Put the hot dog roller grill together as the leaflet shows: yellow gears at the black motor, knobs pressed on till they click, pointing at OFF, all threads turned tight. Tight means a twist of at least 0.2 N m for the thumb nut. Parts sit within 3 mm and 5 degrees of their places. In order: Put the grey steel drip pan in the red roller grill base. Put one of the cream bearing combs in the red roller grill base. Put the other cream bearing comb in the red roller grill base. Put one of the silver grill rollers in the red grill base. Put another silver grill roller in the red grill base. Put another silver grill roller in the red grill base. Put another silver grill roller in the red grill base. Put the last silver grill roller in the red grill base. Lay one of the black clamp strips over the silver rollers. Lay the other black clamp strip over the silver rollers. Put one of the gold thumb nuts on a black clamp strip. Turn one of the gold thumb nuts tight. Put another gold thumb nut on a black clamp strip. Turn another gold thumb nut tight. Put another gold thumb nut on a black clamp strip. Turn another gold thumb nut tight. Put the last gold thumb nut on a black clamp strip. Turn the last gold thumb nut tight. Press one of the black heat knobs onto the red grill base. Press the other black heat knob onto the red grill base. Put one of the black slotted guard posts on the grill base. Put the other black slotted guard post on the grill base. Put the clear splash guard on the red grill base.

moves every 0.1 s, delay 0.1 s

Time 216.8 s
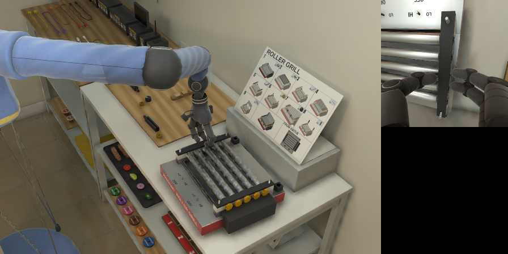C539 R512793584510598481454521586030t500473659i515525660m485525660e475658509

hold
R498493500
R498484500i500500501m500500501
R498482500i500499500m500499500
R498490500
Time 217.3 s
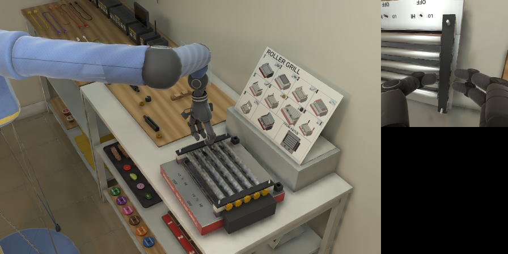C539 R512789584510598482454521586031t500473658i515527660m485526660e475656508

Ri500499500
hold
hold
R499498500t500498504i500502503m500503503
Rt500485513i500516513m500516513
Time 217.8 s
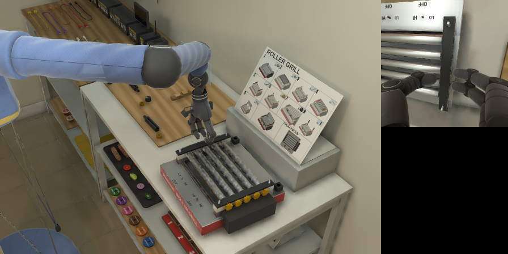C539 R512788584510598481454521586031t500473659i515526661m485526660e475656508

Rt500460521i500539520m500540520
Rt500448516i500549516m500550516
Rt500453505i500543506m500543506
Ri500524499
Rt500487497i500515497m500515497
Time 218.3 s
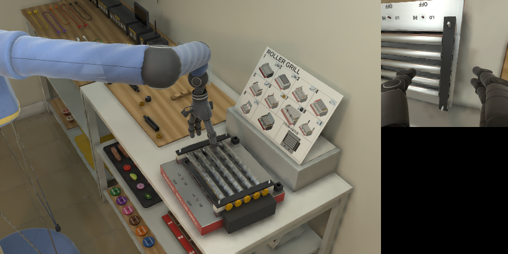C539 R512788584510598481454521586147t500413678i515582680m485583680e475656508

Rm500508498
Rt500497499
R497490502t500509500i500492500m500492500e500497500
R496477504t500512500i500488500m500489500e499489499
R492471514500499500500t500511500i500489500m500489500e501488507
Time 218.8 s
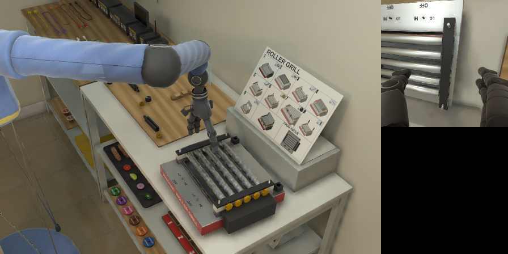C539 R512784584510598482454521586143t500416677i515582679m485582679e475653508

R484473529500497501500t500509499i500490499m500490499e504489520
R478480545501495502500t500507499i500490499m500490499e506481538
R473489555501495502500t500506500i500490500m500490500e506482546
R471494559501494502500t500506500i500489500m500489500e506493549
R471498560501494503500t500507500i500488500m500488500e505500548
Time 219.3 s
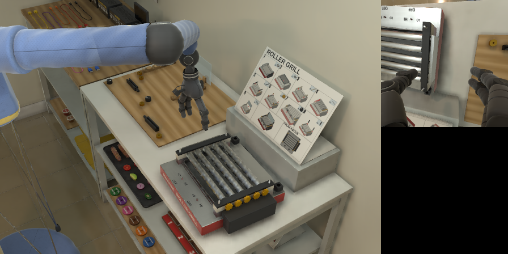C539 R502776605510598484448519583119t500427677i515568678m485568678e477646521

R471502559502494503500t500508500i500489500m500489500e504505548
R470504558502494502500t500508500i500488500m500488500e502507549
R470504558502494502500t500508500i500488500m500488500e500506550
R470506559502494502500t500509500i500488500m500488500e498510552
R471507559502494502500t500509500i500488500m500488500e496512552
